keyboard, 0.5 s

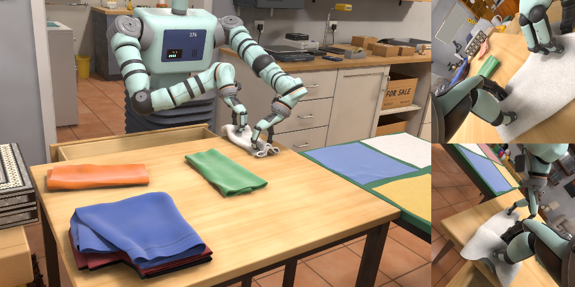R 106 480 1347, 0 100 0, 56 0 -83, 9, tips 12 29 104, 17 50 105, 3 51 105. L 181 491 1226, 2 100 -3, 84 0 54, 33, tips 13 -17 104, 18 -62 106, 3 -63 105. Base. Camera 1311, 2 37 93, 100 -6 0

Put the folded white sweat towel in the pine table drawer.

R> x9 L> x32 thumb 1 -15 -4 index 0 11 -2 middle 0 6 -1
